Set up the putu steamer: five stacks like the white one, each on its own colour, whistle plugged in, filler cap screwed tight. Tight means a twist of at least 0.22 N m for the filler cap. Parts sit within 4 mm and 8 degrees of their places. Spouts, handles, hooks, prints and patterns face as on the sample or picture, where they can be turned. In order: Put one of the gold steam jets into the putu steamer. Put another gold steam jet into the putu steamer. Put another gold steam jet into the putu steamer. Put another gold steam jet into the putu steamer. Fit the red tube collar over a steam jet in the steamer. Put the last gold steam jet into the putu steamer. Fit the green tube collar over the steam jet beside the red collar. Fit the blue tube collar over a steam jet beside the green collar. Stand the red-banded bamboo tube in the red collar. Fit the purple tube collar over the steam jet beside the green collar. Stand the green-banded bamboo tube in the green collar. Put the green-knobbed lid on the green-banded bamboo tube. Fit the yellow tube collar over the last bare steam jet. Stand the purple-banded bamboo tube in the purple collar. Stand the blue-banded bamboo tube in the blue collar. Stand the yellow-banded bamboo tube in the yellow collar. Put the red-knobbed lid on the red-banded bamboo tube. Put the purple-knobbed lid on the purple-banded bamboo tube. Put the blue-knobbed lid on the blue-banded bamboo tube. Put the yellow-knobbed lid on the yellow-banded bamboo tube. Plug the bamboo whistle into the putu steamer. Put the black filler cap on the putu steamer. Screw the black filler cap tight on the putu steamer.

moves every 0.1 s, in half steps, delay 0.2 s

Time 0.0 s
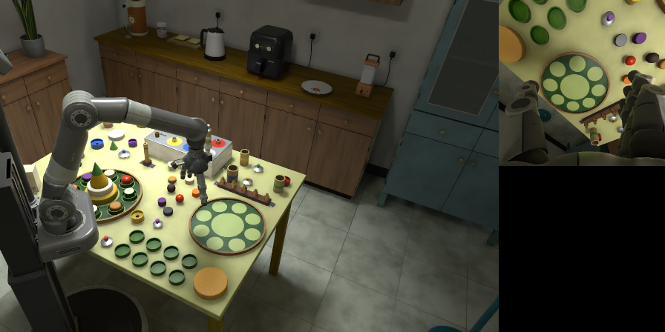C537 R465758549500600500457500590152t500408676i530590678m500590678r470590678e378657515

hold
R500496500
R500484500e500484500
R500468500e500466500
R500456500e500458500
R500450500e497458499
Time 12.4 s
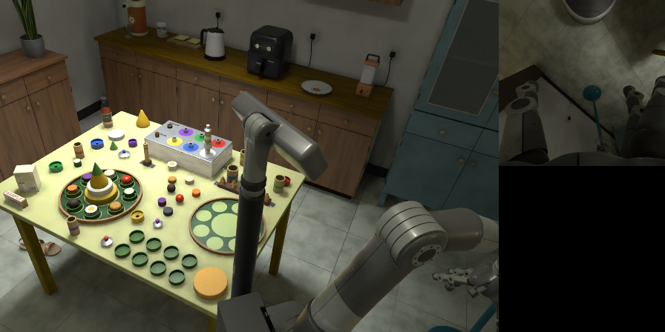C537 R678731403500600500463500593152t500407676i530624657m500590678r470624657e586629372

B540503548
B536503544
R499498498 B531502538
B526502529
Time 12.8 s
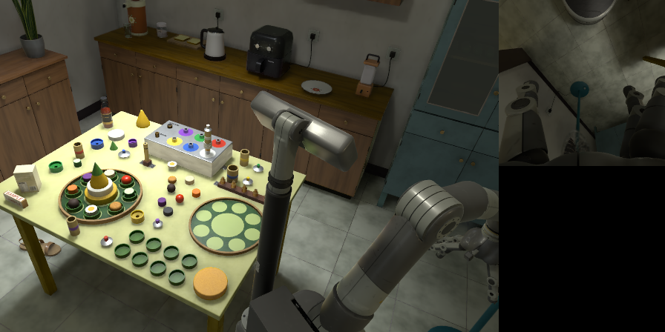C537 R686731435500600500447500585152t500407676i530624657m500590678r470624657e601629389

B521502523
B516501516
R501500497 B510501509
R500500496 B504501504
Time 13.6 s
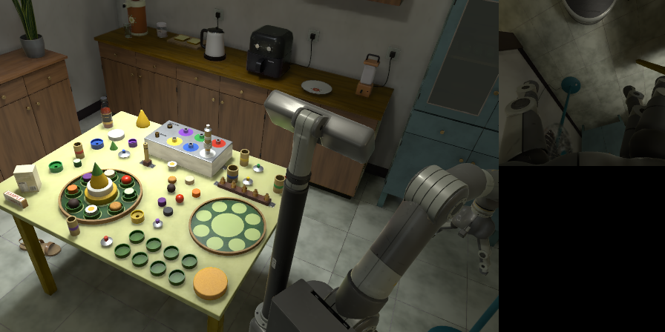C537 R689730456500600500438500578152t500407676i530624657m500590678r470624657e611629404

B547501510
B554501513
B559501515
B563501516
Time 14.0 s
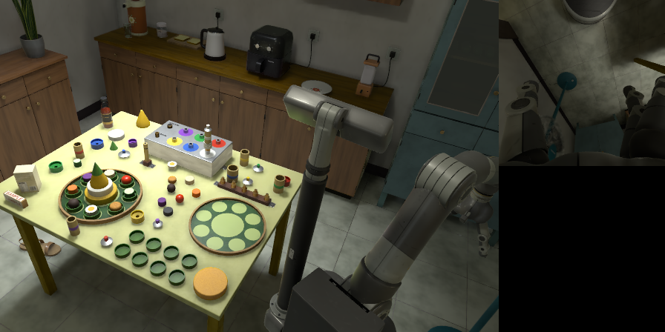C537 R698730475500600500433500575152t500407676i530624657m500590678r470624657e622629416

B563500517
B561500517
B557500518
B550500516
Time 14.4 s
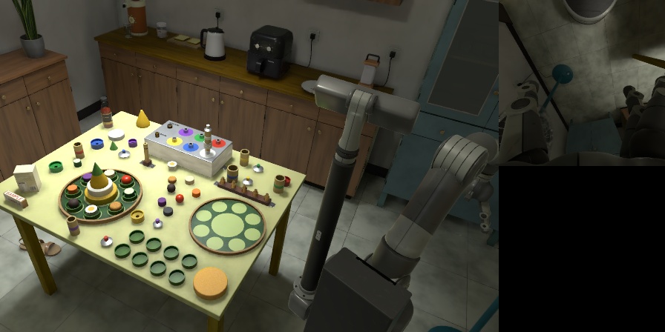C537 R712731502500600500429500570152t500407676i530624657m500590678r470624657e640629437

B541500513
B531499510
B520499506
B509499503
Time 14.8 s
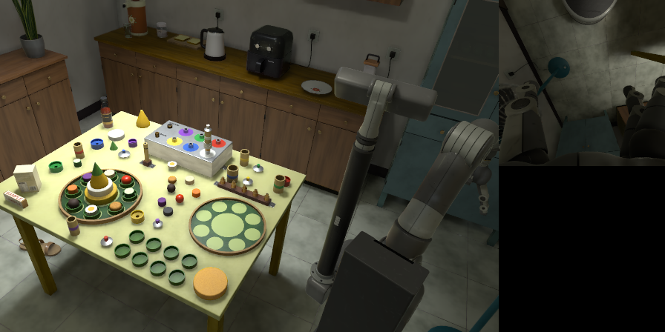C537 R722731523500600500425500566152t500407676i530624657m500590678r470624657e654629456

hold
hold
hold
hold
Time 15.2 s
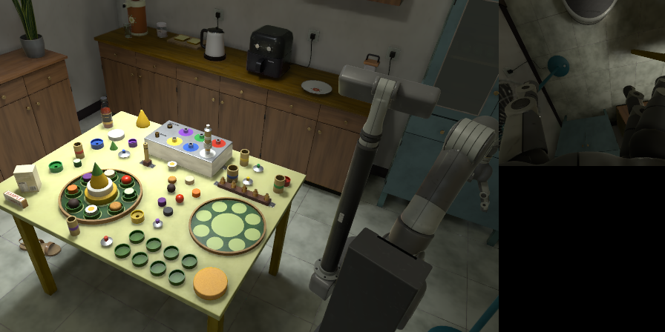C537 R724730526500600500425500566152t500407676i530624657m500590678r470624657e657629460

hold
hold
hold
hold
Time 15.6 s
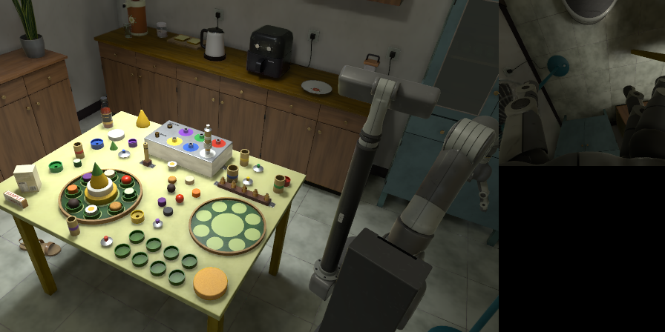C537 R723730526500600500425500566152t500407676i530624657m500590678r470624657e657629460

B500500500
B502500501
B506500503
B511500505
B516500508
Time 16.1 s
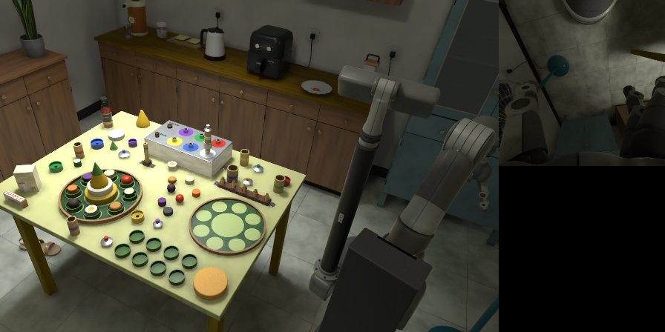C537 R723730526500600500425500566152t500407676i530624657m500590678r470624657e657629461

B521500510
B526500512
B530500514
B535501517
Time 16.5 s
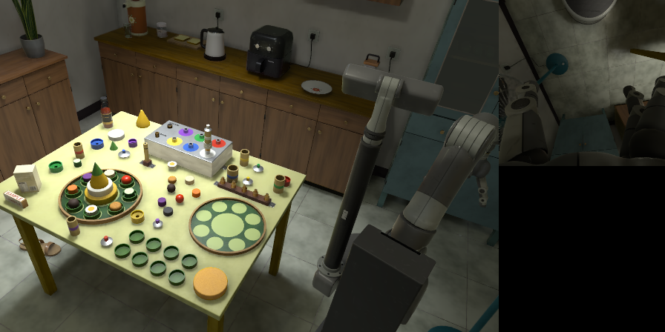C537 R726730533500600500423500564152t500407676i530624657m500590678r470624657e661629466

B539501519
B542501518
B546501519
R500500500 B550501522
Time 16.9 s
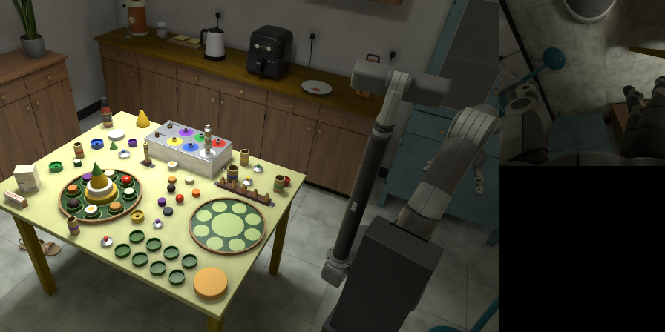C537 R730730550500600500420500560152t500407676i530624657m500590678r470624657e668629480

B554501524
B557501525
B560502527
B562502528
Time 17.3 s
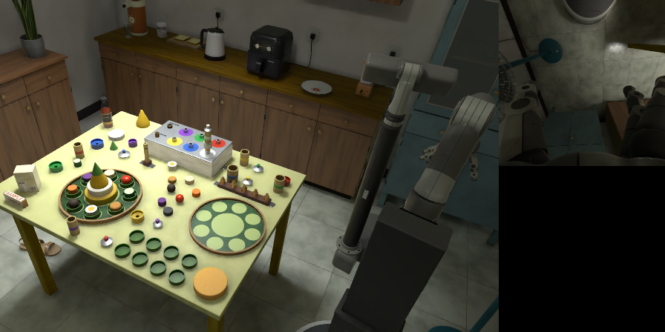C537 R735730574500600500416500555152t500407676i530624657m500590678r470624657e679629500

B565502527
B567502528
B568502530
R498500501 B570502530
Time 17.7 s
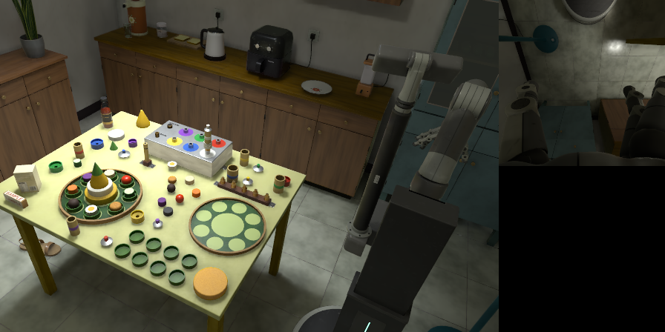C537 R739730605500600500412500547152t500407676i530624657m500590678r470624657e689629526

B572502531
B573502532
B573503532
B573503533
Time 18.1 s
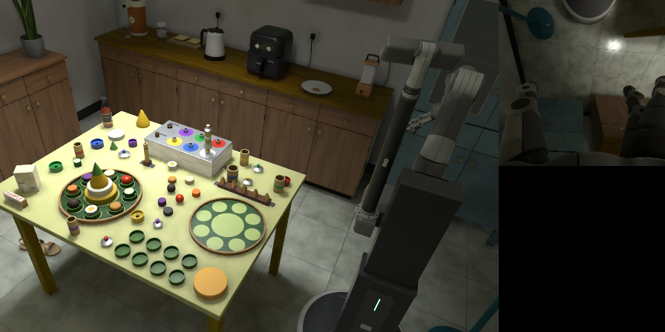C537 R741730640500600500408500539152t500407676i530624657m500590678r470624657e699629557

B573502531
B572502530
B572502532
B571503532
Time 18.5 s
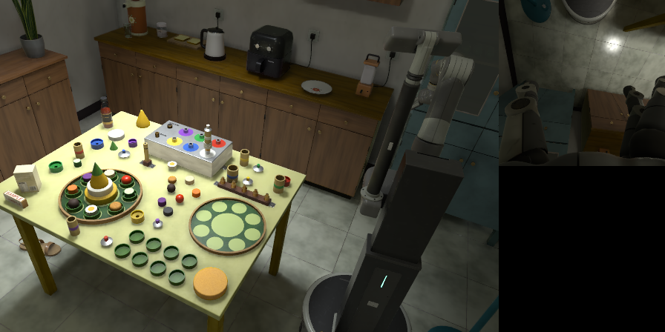C537 R739730677500600500404500529152t500407676i530624657m500590678r470624657e705629590

B570502531
B568502528
B566502528
B564502528
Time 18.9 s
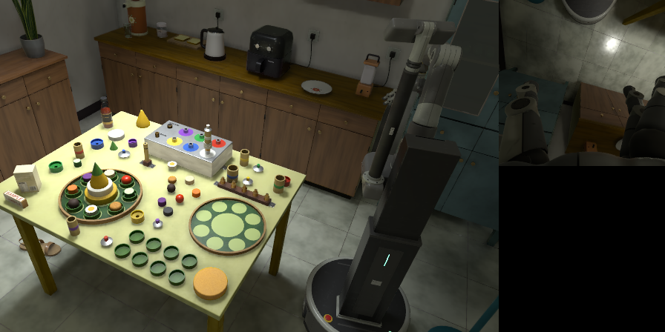C537 R733731713500600500402500519152t500407676i530624657m500590678r470624657e709629623

B562502526
B559502526
B555502524
B552502522
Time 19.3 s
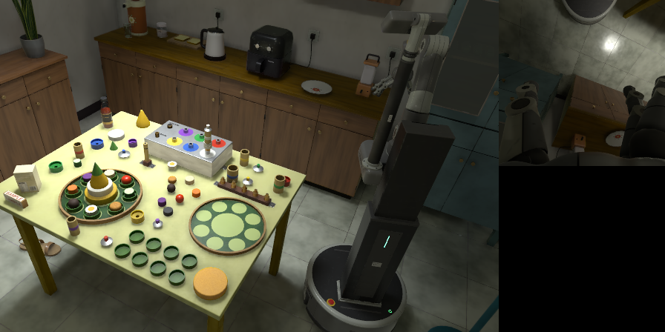C537 R725731744500600500401500511152t500407676i530624657m500590678r470624657e709629652

B549501520
B545501518
R504500498 B541501518
R501498497 B537501516
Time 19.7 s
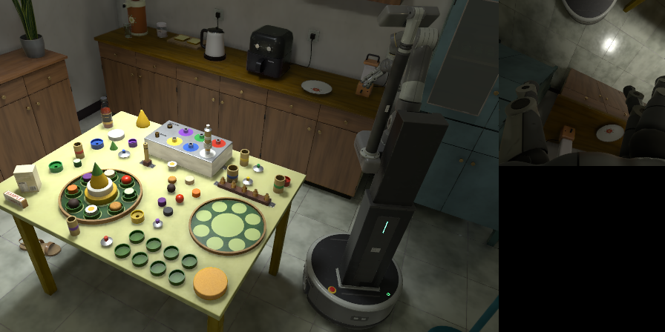C537 R716730769500600500400500503152t500407676i530624657m500590678r470624657e707629676

B532501513
B528501511
B524501509
B519501507
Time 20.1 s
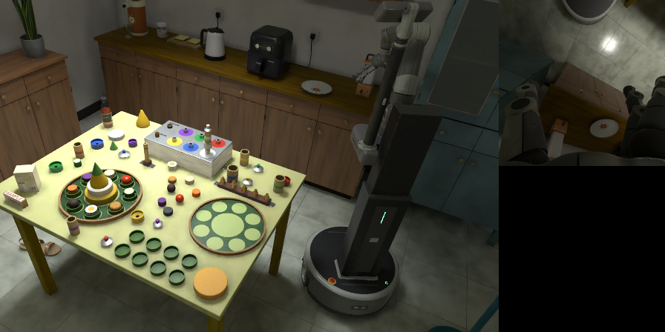C537 R709731787500600500400500498152t500407676i530624657m500590678r470624657e704629693

B514501505
B509500503
B505500502
B503500505
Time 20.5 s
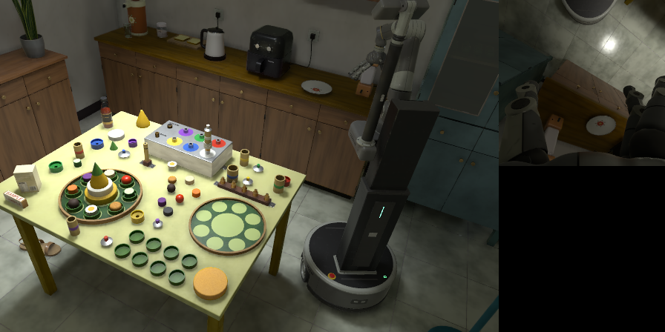C537 R705731796500600500400500495152t500407676i530624657m500590678r470624657e703629702

B506501510
B512501518
B519501524
B524501529
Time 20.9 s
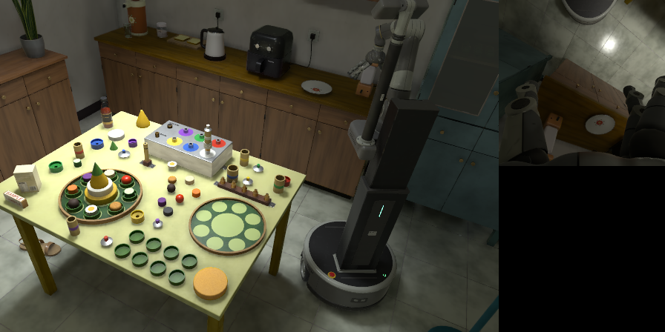C537 R703730798500600500400500494152t500407676i530624657m500590678r470624657e702629705

B530501535
R498500501 B535502542
B540502549
R496502502 B545502554
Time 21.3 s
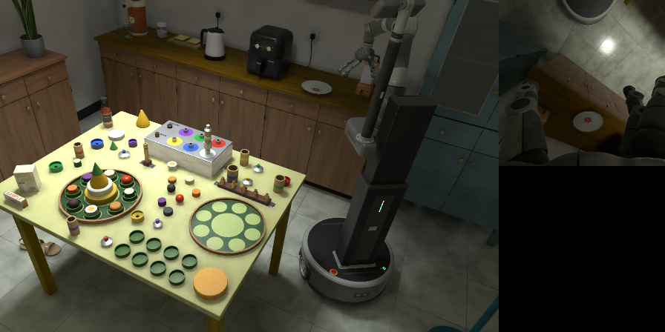C537 R688730808500600500401500484152t500407676i530624657m500590678r470624657e696629715

B549503560
B552503567
R497500499 B555504570
B558504573
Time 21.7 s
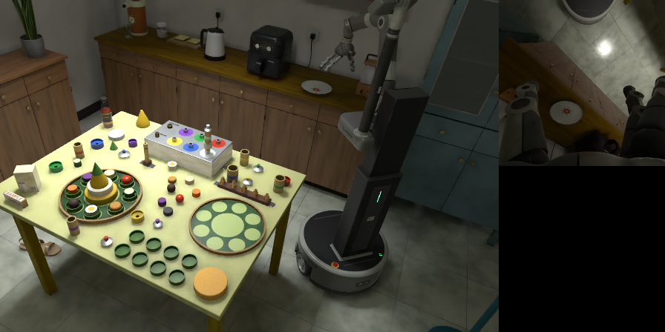C537 R658730823500600500406500467152t500407676i530624657m500590678r470624657e682629733

R497500499 B560504575
B560504577
B561505580
B561505580
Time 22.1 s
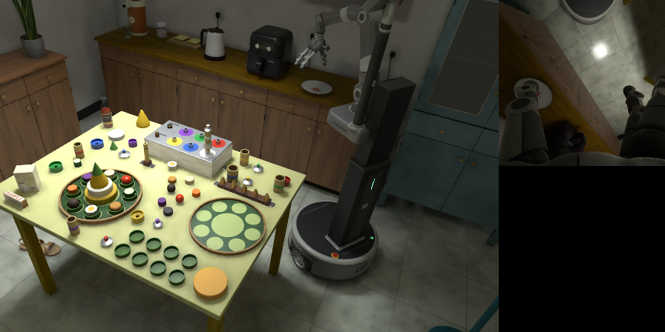C537 R616730834500600500416500446152t500407676i530624657m500590678r470624657e661629752

B561505577
B560505575
B558504573
B556504570
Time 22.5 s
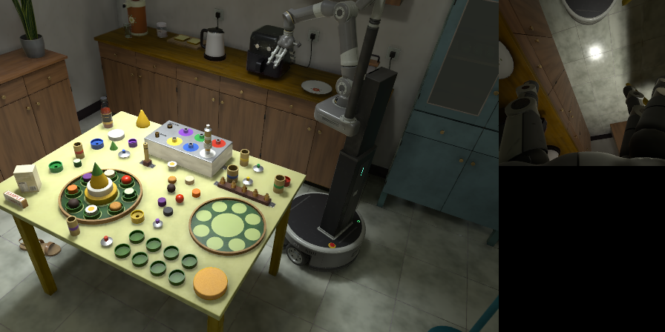C537 R568731834500600500432500427152t500407676i530624657m500590678r470624657e633629766

B553504567
B550503563
B545503556
B541503551
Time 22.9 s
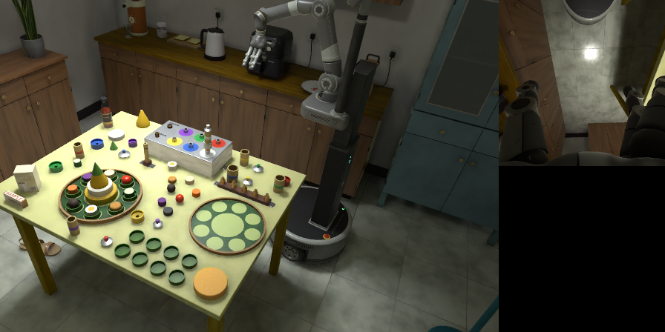C537 R526731824500600500451500413152t500407676i530624657m500590678r470624657e605629773

B536502544
R503498501 B532502536
B526501530
B520501521
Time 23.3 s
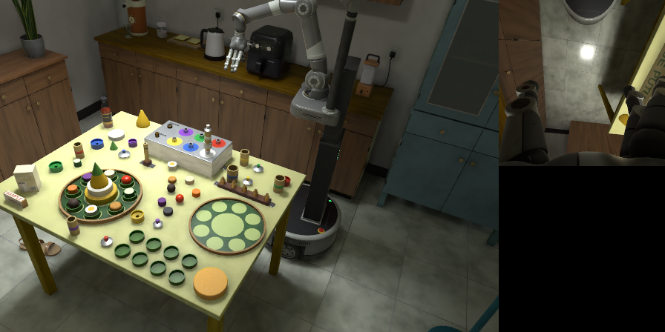C537 R497731810500600500467500406152t500407676i530624657m500590678r470624657e583629773

B514501515
R503500503 B508501509
hold
hold
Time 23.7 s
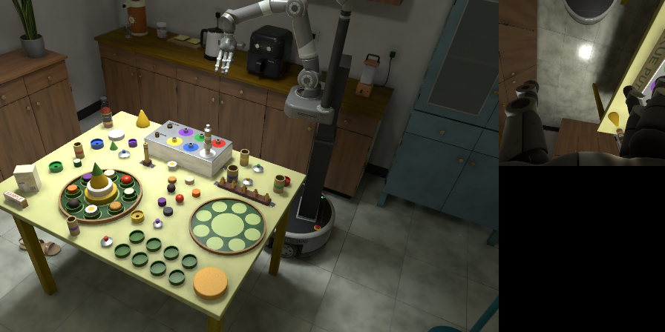C537 R484730803500600500474500403152t500407676i530624657m500590678r470624657e572629773

R502498499
hold
hold
hold
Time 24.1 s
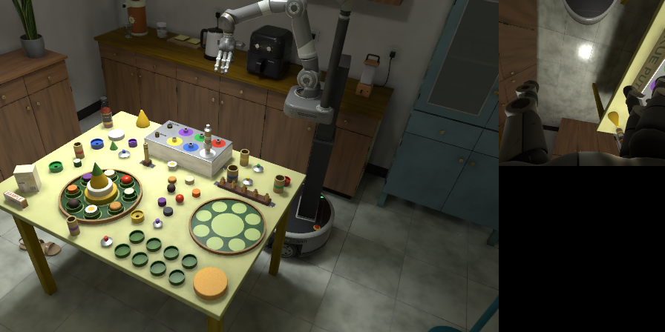C537 R484730803500600500474500403152t500407676i530624657m500590678r470624657e572629773

hold
hold
R501506487 B500500500
R501512469500498500500t500504500m500496500
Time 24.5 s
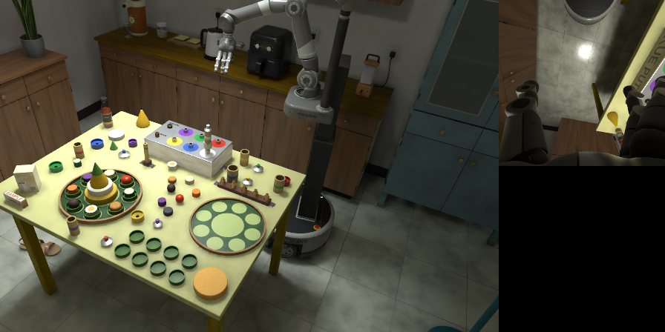C537 R483730803500600500475500403152t500407676i530624657m500590678r470624657e572629773

R503518448501496502500t500512500m500488500
R502524431501494502500
R503530413499494503500t500510499m500490499
R503534404498494501500t500508499m500490499
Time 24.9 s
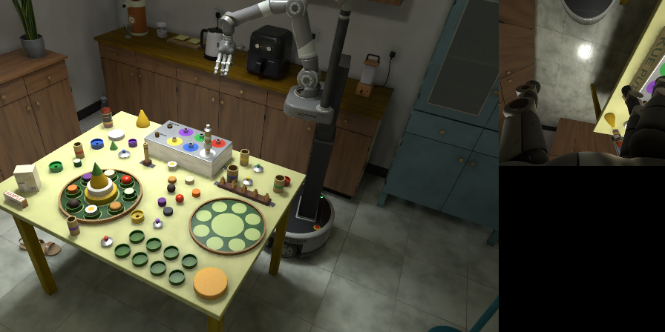C537 R484733796500600500476500403149t500412677i530624657m500584679r470624657e573629771

R504534402498492501500t500507500m500489500
R504534400499492503500t500507500m500488500
R504534402499492503500t500507500m500487500
R504532402499492503500t500507500m500488500
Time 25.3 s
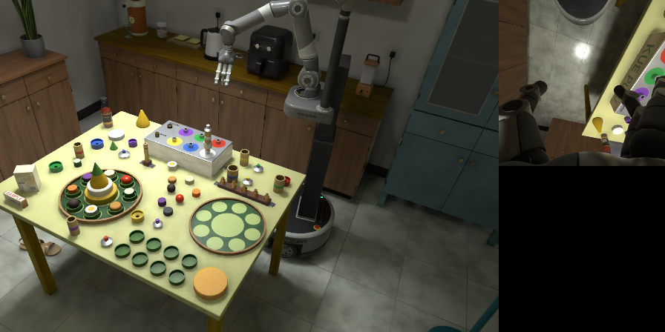C537 R484740776499600500481499402123t500424676i530624657m500570678r470624657e574628767

R504532400497492503500t500508500m500488500
R504534402496494502500t500508499m500488500
R504534402498492501500t500509500m500488500
R504534402499492503500t500509500m500488500
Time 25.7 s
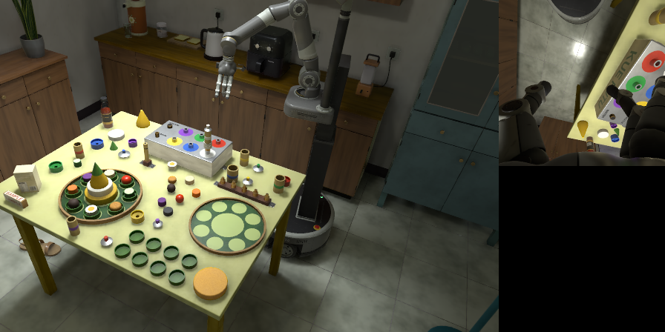C537 R485748754497600499487499401101t500432676i530624657m500555678r470624657e572628762

R504532400499492503500t500510500m500488500
R504532402499492503500t500510500m500488500
R504532400497492503500t500510500m500490500
R504534400496494502500t500511500m500495500
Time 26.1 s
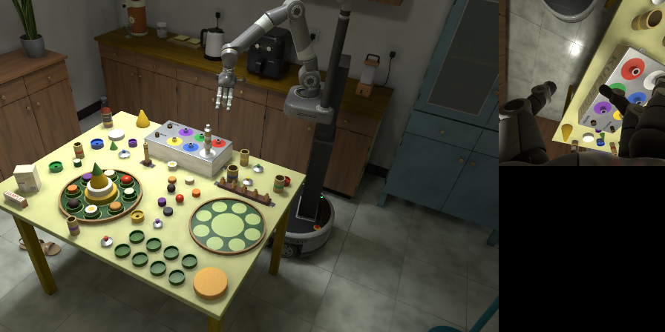C537 R486755731496600499492498400076t500442676i530624657m500541678r470624657e566630758

R504532402496494502500t500512500m500496500
R504532402497492503500t500512500m500498500
R504532402499492503500t500512500
R504532400499492503500t500503499m500495499
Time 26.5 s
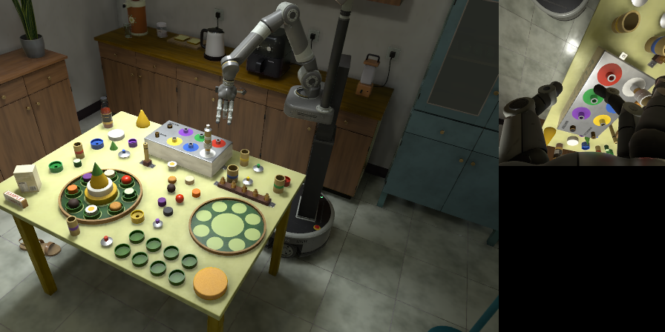C537 R487763709495600497498497400055t500454676i530624657m500532678r470624657e559634751

R504532400497492503500t500510497i500495504m500482495r500495504
R504532402497492503500t500502500i500500499m500499500r500500499
R504532402496492502500t500511498i500497502m500491497r500497502
R504532402496492502500t500502501i500503497m500510502r500503497
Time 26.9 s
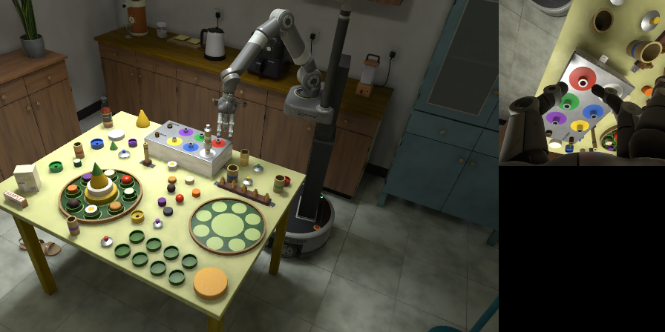C537 R487770686494600496504497400038t500463675i530623658m500525677r470623658e551641740

R503534403497494503500i500502499m500508502r500502499
R503534403497492503500t500498501
R504534402499492503500i500501500r500501500
R504536402499492503500
